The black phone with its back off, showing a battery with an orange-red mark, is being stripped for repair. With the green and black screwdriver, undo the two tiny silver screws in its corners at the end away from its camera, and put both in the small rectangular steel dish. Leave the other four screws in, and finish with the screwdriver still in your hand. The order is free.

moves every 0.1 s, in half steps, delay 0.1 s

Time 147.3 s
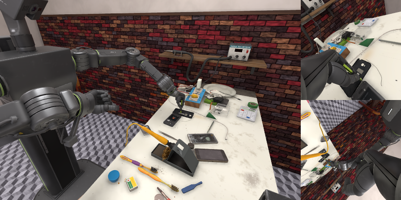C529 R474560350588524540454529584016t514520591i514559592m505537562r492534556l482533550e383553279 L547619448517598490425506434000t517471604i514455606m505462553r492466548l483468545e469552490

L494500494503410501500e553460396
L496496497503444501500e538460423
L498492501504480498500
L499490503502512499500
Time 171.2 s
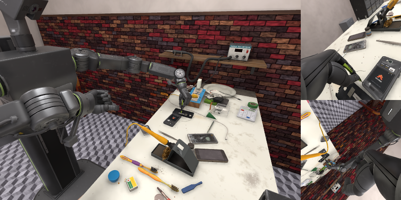C529 R474560350588524540454529584016t514520591i514559592m505537562r492534556l482533550e383553279 L549619447485597481444507582000t516471604i514454606m505462553r492466548l483468545e473562481

L496500500499496498500
L496500500500474500500
L495500503500450500500
L494500506500426500500
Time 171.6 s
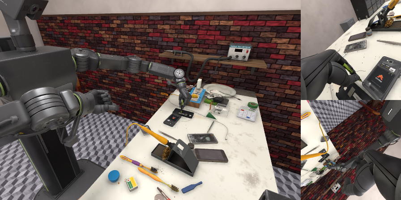C529 R474560350588524540454529584016t514520591i514559592m505537562r492534556l482533550e383553279 L549619448486597480441508581000t516471604i514454606m505462553r492466548l483468545e472562483

L491502505500412500500
L490502503499406498500
L490502499497410499500e475458538
L489500497496416497500e485472522
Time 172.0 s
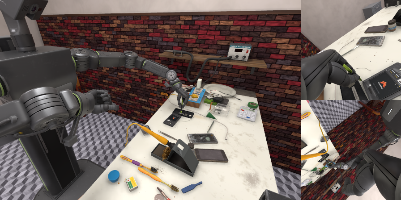C529 R474560350588524540454529584016t514520591i514559592m505537562r492534556l482533550e383553279 L548619449495597478412506547000t516471604i514454606m505462553r492466548l483468545e464557495

L491502496496416497500
L492502498499404498500
L493502499498386496500
L495500498500372496500
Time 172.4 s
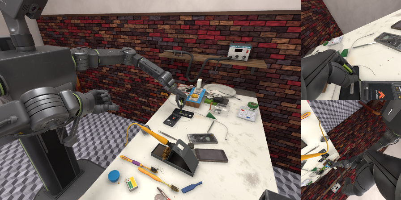C529 R474560350588524540454529584016t514520591i514559592m505537562r492534556l482533550e383552279 L547619448506597477400506501000t513471604i514454606m505462553r492466548l483468545e462553498

L496498497499366494500e548524438
L495498496502380495500
L495500496503400496500e550516425
L493502492502418499500e554480419
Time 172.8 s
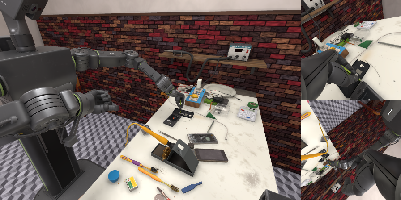C529 R474560350588524540454529584016t514520591i514559592m505537562r492534556l482533550e383553279 L547619448521597485424507436000t513471604i514456605m505462553r492466548l483468545e468557491

L493500492501424502500e560440404
Re503500501 L493498495501418502500e562408380
L497494499502418499500e553412371
L502492504504438498500
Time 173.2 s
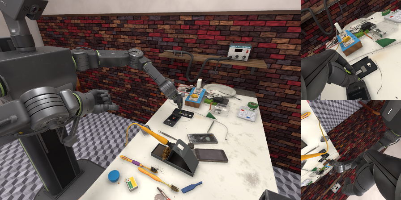C529 R474560350588524540454529584016t514520591i514559592m505537562r492534556l482533550e383553279 L546620447524597495459506409000t513470604i514455605m505462553r492466548l483468545e476550477

Ll499500500
hold
L496494502500496500500
L496496500l501500500
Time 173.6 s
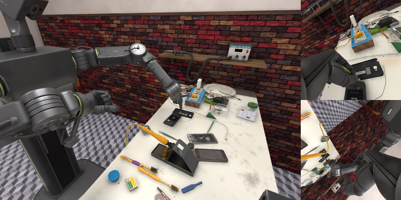C529 R474560350588524540454528584016t514520591i514559592m505537562r492534556l482533550e382552279 L547620448525597503485508401000t513470604i514456605m505462553r492466548l482469545e480543466

hold
hold
L498492501500506500500e501490497
R498498501 L496480502500514500500
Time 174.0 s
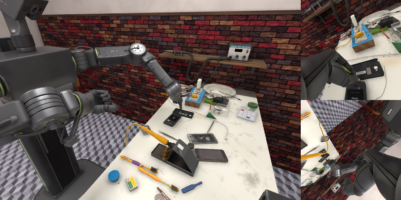C529 R474560350588524540454529584016t514520591i514559592m505537562r492534556l482533550e382552279 L546620448525597503486507401000t513470604i514456605m505462553r492466548l482469545e481543466

R499498503 L495466498500526500500
R501498502 L492458493500536500500
R502498504 L489454488500542500500
R504498503 L487452484500546500500
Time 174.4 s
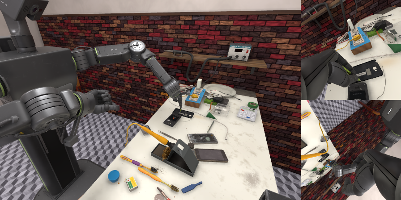C529 R474560350588524540454529584016t514520591i514559592m505537562r492534556l482533550e383552279 L546616447525597501474507404000t513470604i514456605m505462553r492466548l482469545e479539469

L486452483500548500500
R503498501 L485452481499548498500
R501498502 L483452477497548499500
R502498504 L481450474495546498500
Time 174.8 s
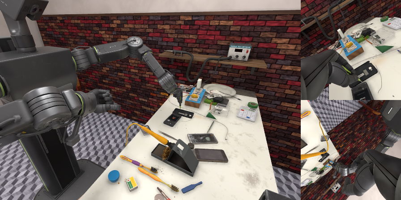C529 R475559351588524540454529584016t514520591i514559592m505537562r492534556l482533550e384552280 L544608444525597494450508414000t513470604i514456605m505462553r492466548l482469545e475535478

R502500504497500499500 L478450468492546498500
R504500503 L477450465489546497500e469510553
L473452462489546497500e470518550
R503498501 L471452459486546496500
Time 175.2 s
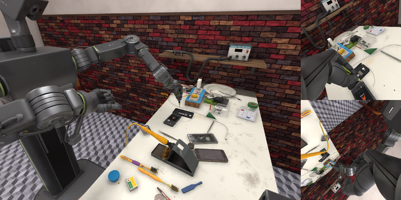C529 R476560351588524540454529584016t514520591i514559592m505537562r492534556l482533550e385552280 L541600439523596484429506430000t513470604i514456605m505462553r492466548l482469545e470534487

R501498502 L471450454484546495500
R501498502 L470450453482544496500
R501498502 L469450451482544496500e476514531
R503498501 L468452454482544496500e477514528
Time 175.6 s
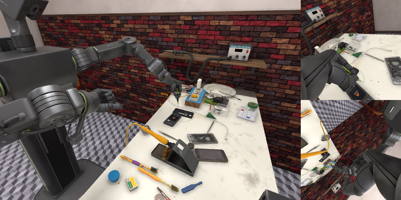C529 R477559351588524540454530584016t514520591i514559592m505537562r492534556l482533550e385552280 L537592431519594471413503450000t513470604i514456605m505462553r492466548l482469545e465537494

R504498503 L470452453482544496500e479512525
L470452453482544496500
R502498504 L469450451482544496500
R503498501 L469450451482546496500
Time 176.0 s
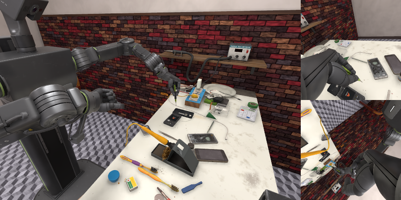C529 R477559352588524540454530584016t514520591i514559592m505537562r492534556l482533550e386552280 L532585423513590458404501473000t513470604i514456605m505462553r492466548l482469545e461538499

R503498501500498500500 L469450451482546496500
R503498501 L471452450482544496500
L471452450482544496500
R501500502 L471452450482544496500
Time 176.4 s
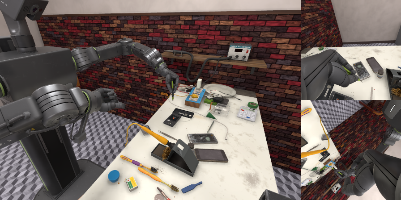C529 R478559352588524541453530583016t514520591i514559592m505537562r492534556l482533550e387552281 L527577415503585448400502498000t513470604i514456605m505462553r492466548l482469545e460539501

R501498502 L470452448480544497500
R504498503 L470452448480544497500
R504498503498500501500 L468454445480544497500
L467458443482546496500
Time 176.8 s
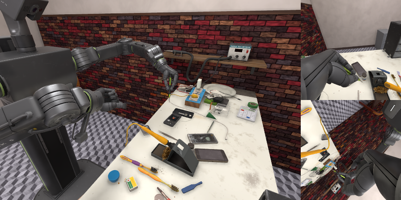C529 R479559352588524541453530583016t514520591i514559592m505537562r492534556l482533550e388552281 L522569406490580441403505522000t513470604i514456605m505462553r492466548l482469545e460538500

R501498502 L464464438482546496500
R501498502 L461470432482544496500
R501498502 L457476425482544496500e532494462
R501498502 L454480420482544496500
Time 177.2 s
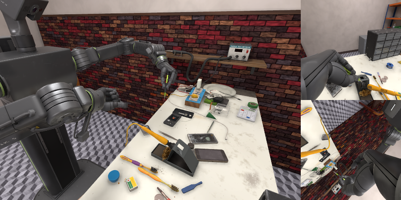C529 R480559353588525541453530583016t514520591i514559592m505537562r492534556l482533550e389552282 L516563396476574437412510546000t513470604i514456605m505462553r492466548l482469545e463537497

R501498502499500498500 L450486416482544496500
R503498501 L448490412482544496500
R504498503 L447492410482544496500
L449494409482544496500
